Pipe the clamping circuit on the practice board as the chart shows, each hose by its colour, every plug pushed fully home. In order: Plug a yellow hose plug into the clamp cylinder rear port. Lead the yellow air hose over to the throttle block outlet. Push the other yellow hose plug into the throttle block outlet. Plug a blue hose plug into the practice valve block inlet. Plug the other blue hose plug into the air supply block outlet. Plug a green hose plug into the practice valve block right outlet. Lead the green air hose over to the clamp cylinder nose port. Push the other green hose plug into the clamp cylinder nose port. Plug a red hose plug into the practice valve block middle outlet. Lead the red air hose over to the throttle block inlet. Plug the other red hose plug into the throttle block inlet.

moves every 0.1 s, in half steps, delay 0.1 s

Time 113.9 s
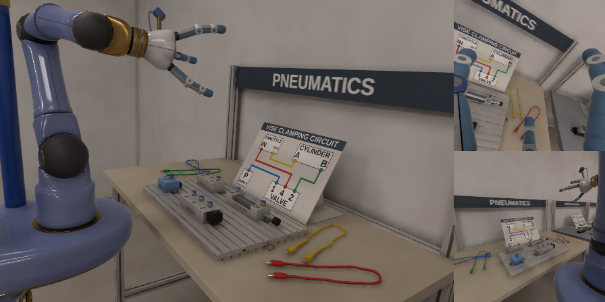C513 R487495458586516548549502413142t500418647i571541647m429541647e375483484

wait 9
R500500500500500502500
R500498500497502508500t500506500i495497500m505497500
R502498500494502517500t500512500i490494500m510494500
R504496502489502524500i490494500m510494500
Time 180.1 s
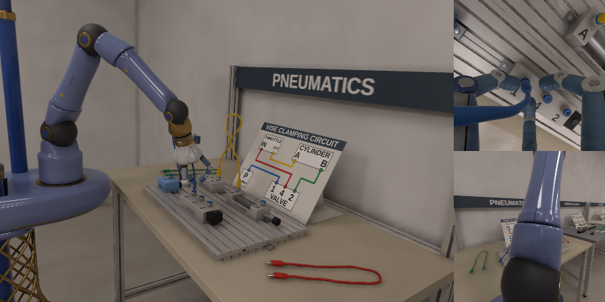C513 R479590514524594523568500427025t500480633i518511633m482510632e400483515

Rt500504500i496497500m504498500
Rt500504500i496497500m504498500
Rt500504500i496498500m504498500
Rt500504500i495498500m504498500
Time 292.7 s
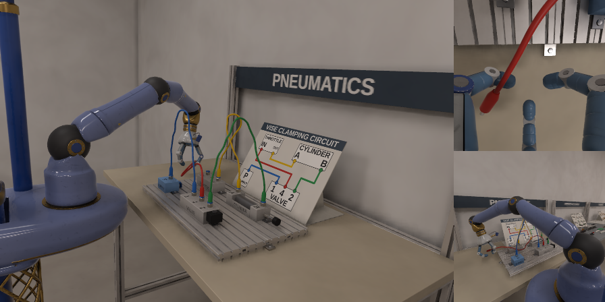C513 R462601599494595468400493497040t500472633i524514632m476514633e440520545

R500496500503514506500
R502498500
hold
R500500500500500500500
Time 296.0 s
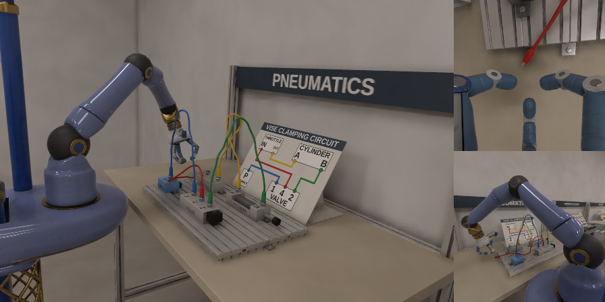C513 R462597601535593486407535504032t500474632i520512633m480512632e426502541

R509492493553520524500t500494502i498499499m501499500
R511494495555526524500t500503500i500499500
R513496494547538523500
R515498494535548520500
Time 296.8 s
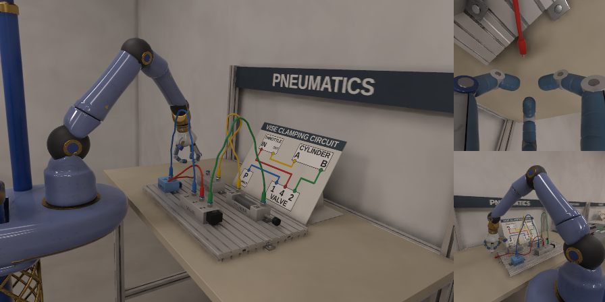C513 R467596600518596523425498566028t500478633i519510633m481511632e430491522

R505506505460544499500e495544575
R503506506451536496500
R504508503451528494500
R502510504453522494500
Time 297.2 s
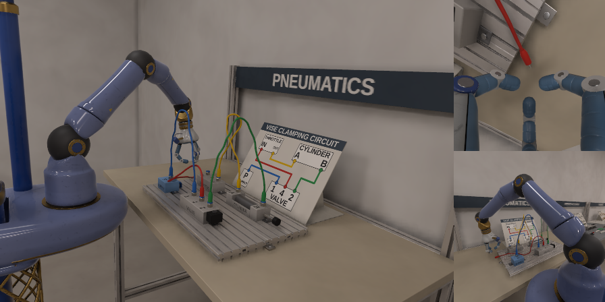C513 R468597599520597489448520583028t500478633i519511633m481511632e429499536

R500510504461520495500
R500510502467516494500
R500510500475514495500
R500508500483512496500
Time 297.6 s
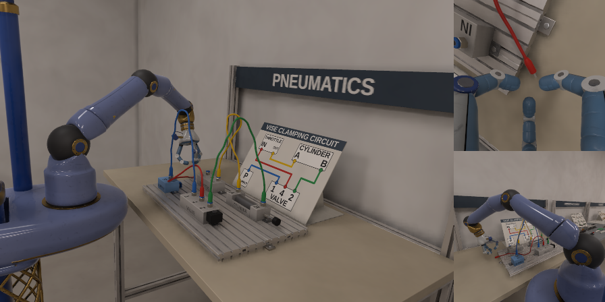C513 R469599599520590462460543581028t500478633i519511633m481511632e428514550

R500506500490506497500
hold
hold
hold
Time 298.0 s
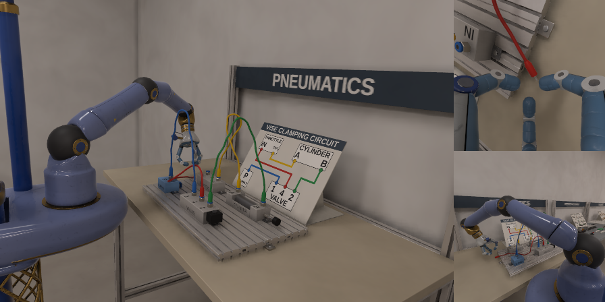C513 R468600599519588456464548580028t500478633i519511633m481511632e428521555

hold
R503510494
R507522489500502500500
R508528485
R508532483
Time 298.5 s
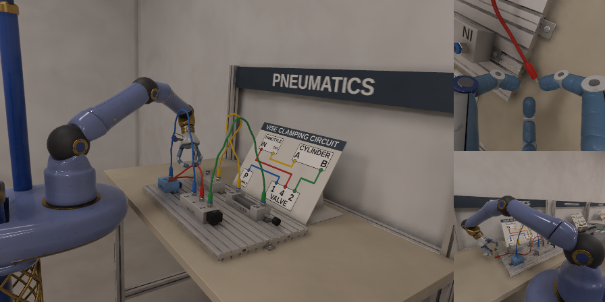C513 R469602598519588456465548580028t500478633i519511633m481511632e428521555

R508532483
R508532483
R508528485
R506524485
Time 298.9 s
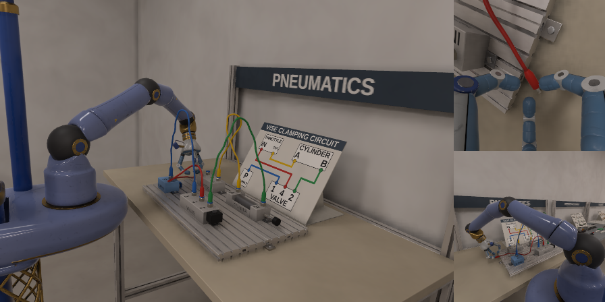C513 R471609595519588456465548580028t500478633i519511633m481511632e430522554

R505520489
R503514492
R502508496
hold
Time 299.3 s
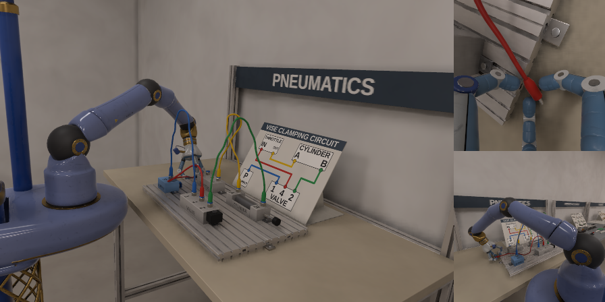C513 R472613592519588456465548580028t500478632i519511633m481511632e431522553

R500502500500502500500t500499501
hold
hold
Rt500502501i498498500m502499500
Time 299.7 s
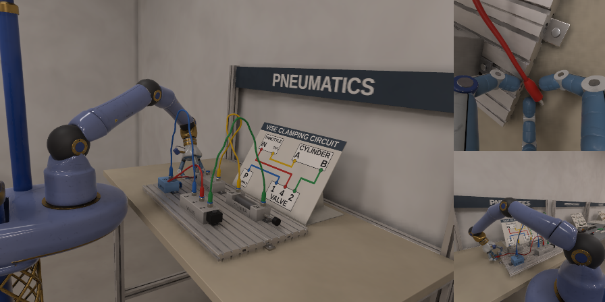C513 R472613592519588456466548581028t500478632i519511633m481511632e431522553

Rt500504501i496497500m504498500
R500502500i496497500m504498500
Ri495497500m504498500
R500504502t500504500i495498500m504498500
Ri499500500m501500500
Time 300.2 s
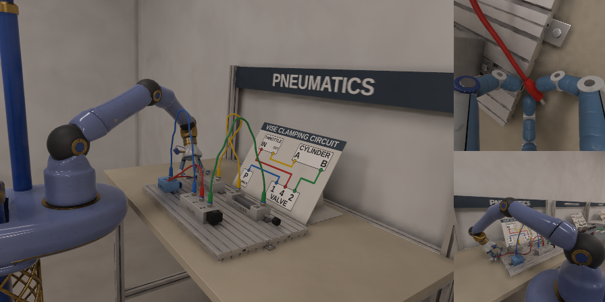C513 R472613592519588455466548581021t500480632i515508633m484509633e431522553

Rt500504500
Rt500505500i501501499m499501499
hold
Rt500505500
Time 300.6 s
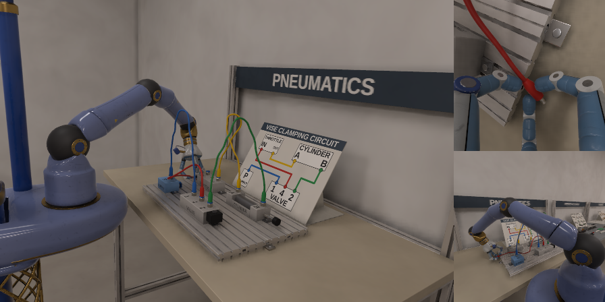C513 R472613592519587455466548581020t500481633i515508633m485508633e431522553

Rt500505500
hold
Rt500505499
Rt500505499
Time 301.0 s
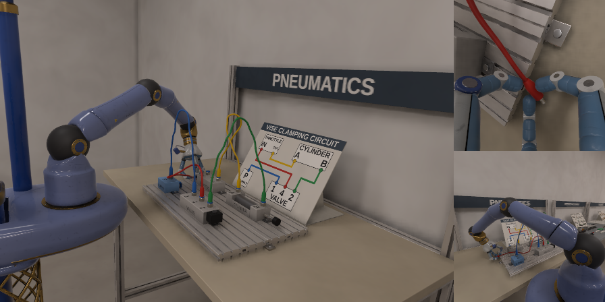C513 R472613592519587455466549580020t500482633i515509633m484509632e431522553

hold
Rt500505499
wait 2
Rt500503499
Rt500503498i497498498m503498498
Rt500506496i492495495m508496495
Rt500510494i488493492m512493492
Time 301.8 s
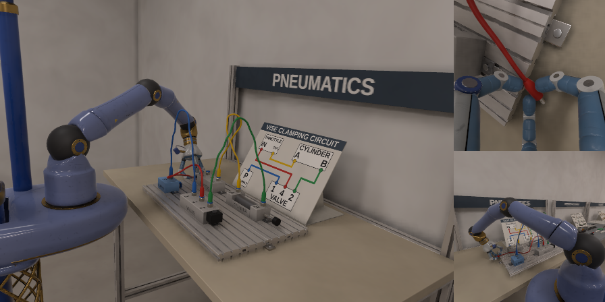C513 R472613592519587455466549580018t500482632i514508632m485508632e431522553

Rt500510494i488493491m512494492
Rt500508496m511497493
Ri488491491m509500495
Ri489491492m509502496
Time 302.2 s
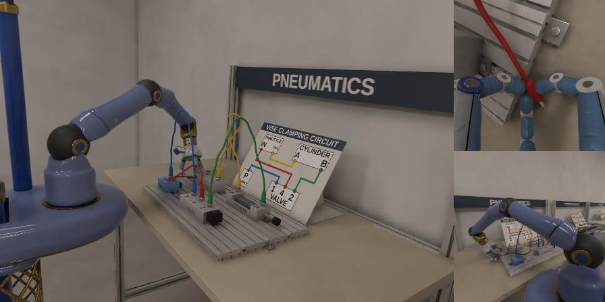C513 R472613592519588456466548581012t500486630i513509631m488502629e431523554

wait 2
Ri489490491m509503496
hold
Ri490489491m510504496
hold
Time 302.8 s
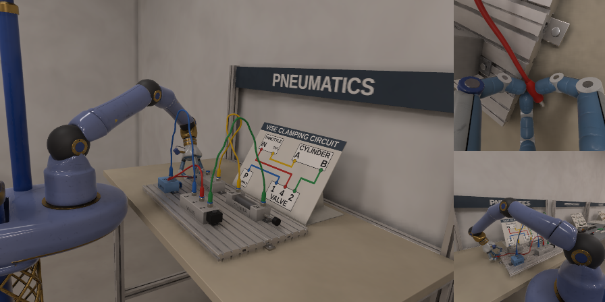C513 R472613592519588456466548581011t500486631i513509631m489502629e431523554

Ri490488491m510505496
hold
hold
R500490502i489488490m510506496
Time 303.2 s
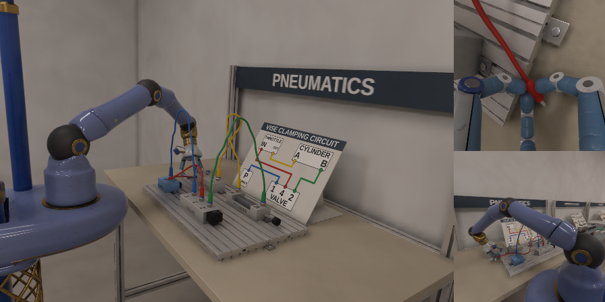C513 R472613592519588456466548581011t500486631i514509631m489503629e431523554

R500478502500498500500
R501464506498496500500
R503452508496492498500
R507442509492488497500m510507496
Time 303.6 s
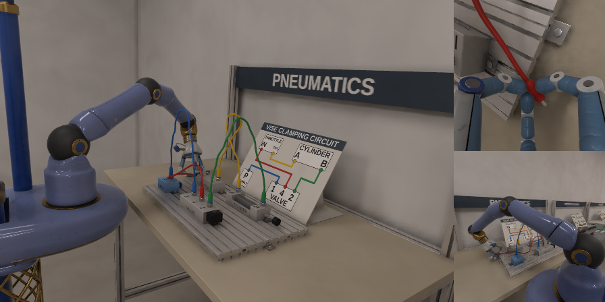C513 R472609593519587456465549580011t500487631i514509632m489503630e431521553

R513432510488482497500
R522422514481474496500
R530418515475466495500
R538418512469462494500
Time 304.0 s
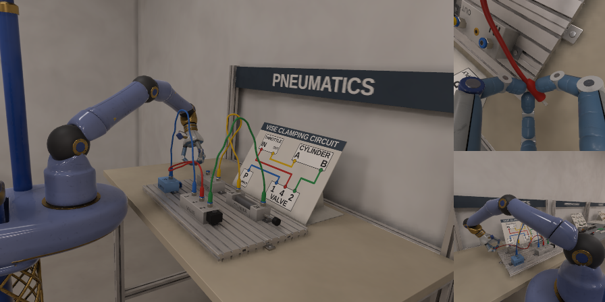C513 R475595595527583452456555570012t500487631i516508632m490504630e428520554

R543422507463462494500
R546428495461462497500
R548432480459464497500t500505496i485490489m508504496
R549442454457466497500
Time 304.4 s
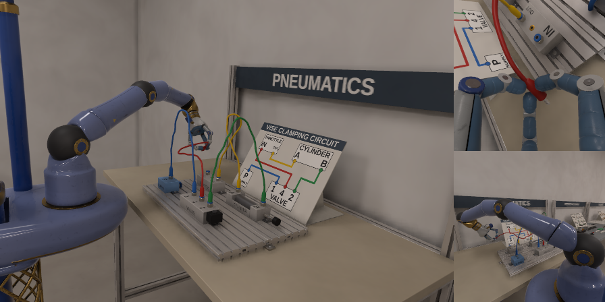C513 R484579596543570443442570541012t500487631i517507632m491506630e425524558

R543458434457470497500
R526484416466476498500
R507510410474482499500
R494532420480488500500i485491489m507503497
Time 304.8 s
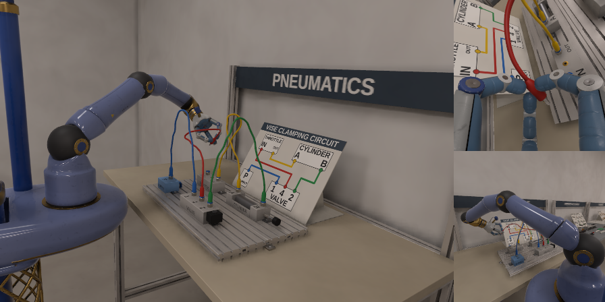C513 R493569584557553437437577508012t500487631i517507632m491506630e424514553

R490548437486494502500
R491554459492498501500
R493552475
R496544486
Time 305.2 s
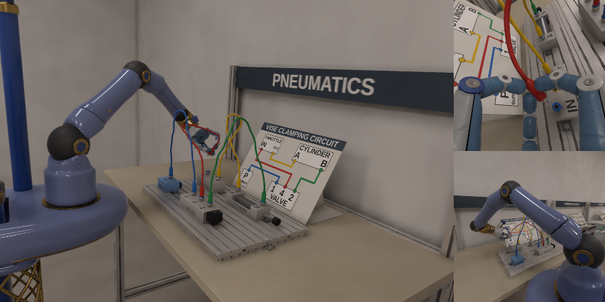C513 R492578570561546435437577495012t500487631i516507631m490506630e423508548

R497534494
R500518498t501505497i484492489
hold
hold
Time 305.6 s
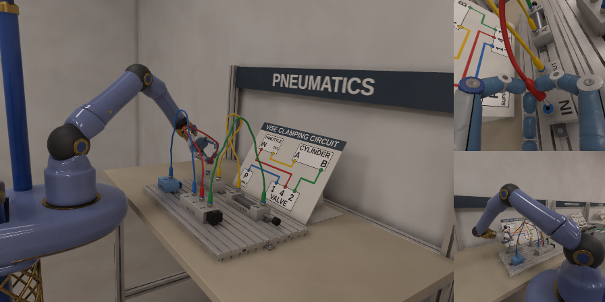C513 R491585568561545435437577495012t500487631i516507631m490506631e423510550

hold
hold
R500502502495498495500
R500504504490498487500
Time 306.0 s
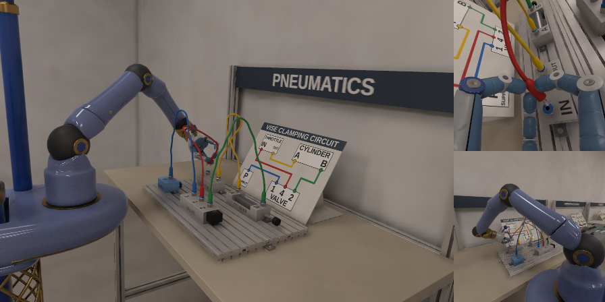C513 R491585568561546435437577495012t500487632i516507631m490506631e424510550

R501506506490500483500
R503504506490500483500e500528520
hold
R500502502t501504496i484493488m507502496
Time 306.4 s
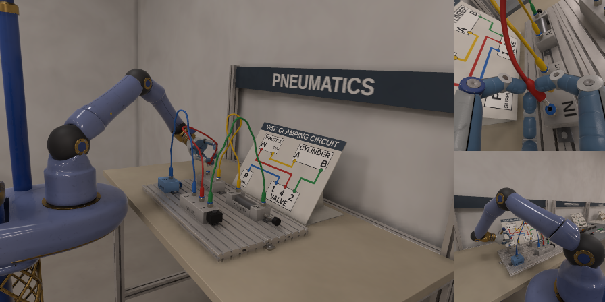C513 R492586569565535432445583489012t500487632i516507631m490506631e423515554

hold
hold
hold
hold
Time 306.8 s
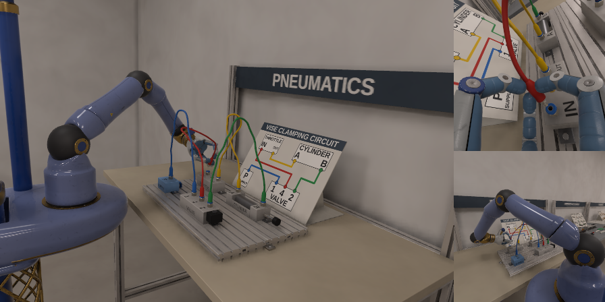C513 R492586570565533432446583488012t500487631i515508631m489506631e423516554

hold
R500506500
R500514500
R500516500
R500514498
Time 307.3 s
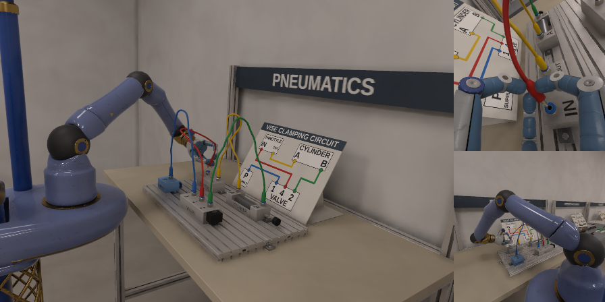C513 R492587570565533432446583488012t500487631i515508631m489506631e423516555

R500512498
R498512500
R495508505
R491502507
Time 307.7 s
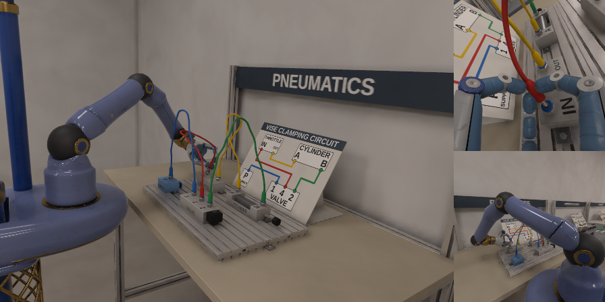C513 R492590569565533432446583488012t500487631i515508631m489506631e423518556

R487500510t501504498i485493490m509502495
R483502512500500500500t500508495i485493492m510495492
R484506514
R486508514
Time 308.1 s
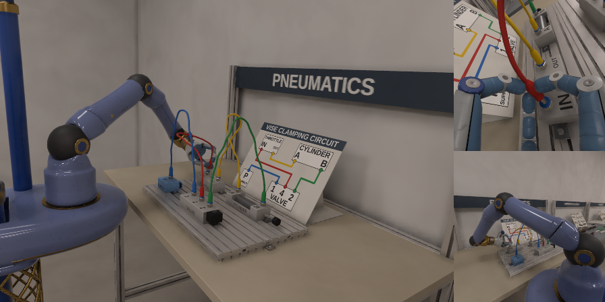C513 R490590571566533432446584488012t500487631i515507631m489505631e423519556

R491512511
R499512508
R502512504t500508495i483492489m508500496
R504512500
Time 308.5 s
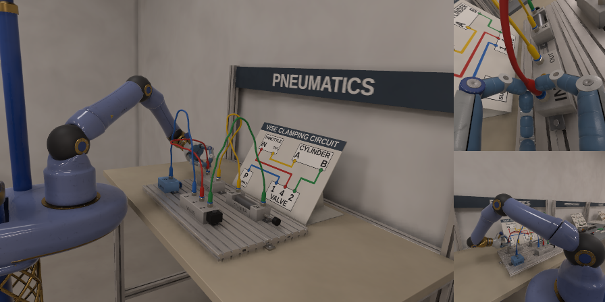C513 R488591573566533432446584488010t500487631i517506633m492500627e422520558

R504510498
hold
hold
hold
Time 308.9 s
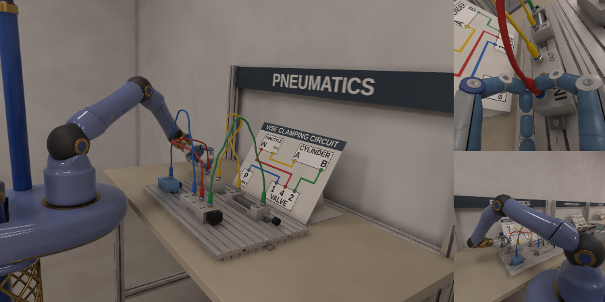C513 R488592572566533432446583488009t500487631i517506633m492499627e422521558

R502506500511500511500t500513491i476490483m512498492
R504508498520500520500t500516488i473489478m515496489
R504510498527500525500m515496488
R502514502527500525500
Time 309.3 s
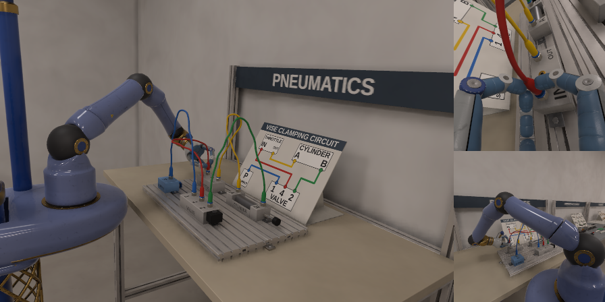C513 R488593572563542434441580494009t500488631i517506633m493499627e424517555

R500518502523500521500m515497489
R500522502516500516500
R502524502509500511500
R502524502
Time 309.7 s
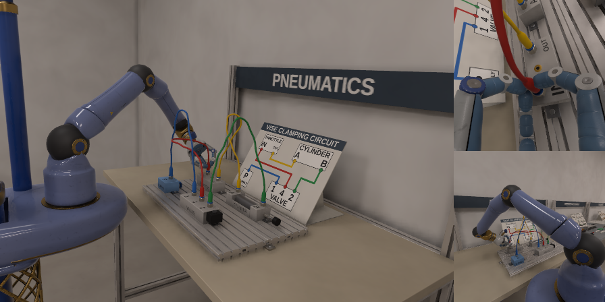C513 R488594572556559442430571506009t500487631i519502632m493499627e427510549

R502524502
R502524502
R502520500
hold
